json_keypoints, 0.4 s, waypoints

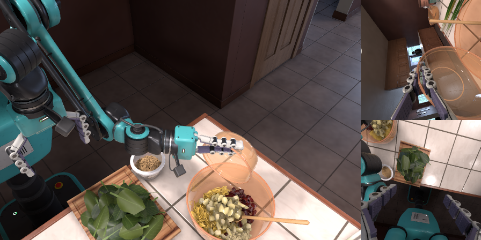R 551 93 1285, 0 0 -100, 0 -100 0, 116. L 758 456 1196, 70 71 -9, -6 -6 -100, 7. Camera 1010 20 1802, -50 47 -72, 68 73 1
{"right": {"points": [550.9, 92.8, 1404.7, 550.6, 160.6, 1284.5, 550.6, 24.6, 1284.8]}, "left": {"points": [674.7, 370.5, 1207.1, 757.6, 454.8, 1182.8, 759.3, 456.6, 1210.0]}}

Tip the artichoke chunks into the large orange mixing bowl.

{"right": {"points": [550.8, 92.7, 1405.2, 550.6, 160.5, 1285.1, 550.6, 24.5, 1285.3]}, "left": {"points": [627.3, 429.1, 1220.5, 714.2, 501.0, 1178.5, 714.5, 508.8, 1196.9]}}
